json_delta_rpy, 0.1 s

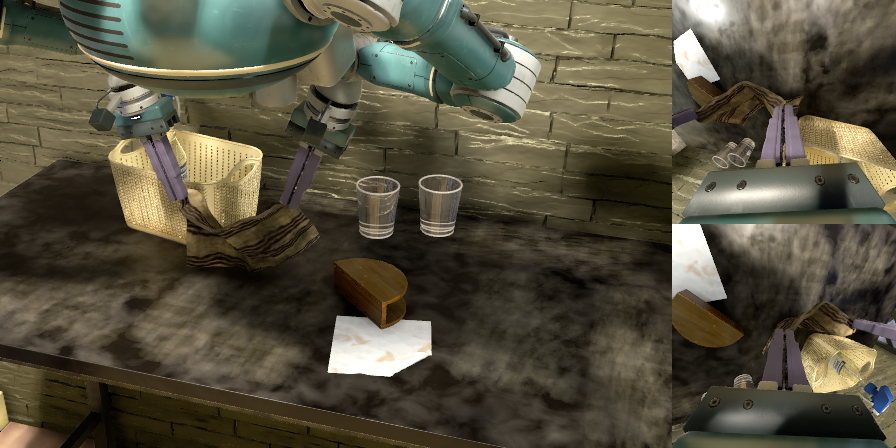R 202 79 170, -13 35 -93, -39 84 37, 3. L 125 241 155, 19 -24 -95, -36 88 -29, 3. Camera -572 -690 682, 67 59 -45, 67 -74 1

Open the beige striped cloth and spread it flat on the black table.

{"right": {"position": {"x": 2.2, "y": 1.0, "z": 3.4}, "grip": 0.06}, "left": {"position": {"x": 0.8, "y": 5.8, "z": 7.6}, "rotation": {"roll": -0.5, "pitch": -0.1, "yaw": -0.1}, "grip": 0.05}}
